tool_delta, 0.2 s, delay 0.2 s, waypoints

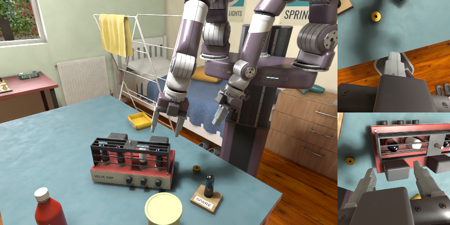R -9 364 591, -23 97 0, -97 -23 -4, 72. L 194 400 711, -37 93 -9, -31 -4 95, 0. Base. Camera 573, 0 45 89, 100 -1 0

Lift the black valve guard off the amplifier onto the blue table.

R504530496492501581500 L500500500500500500501 B500500500
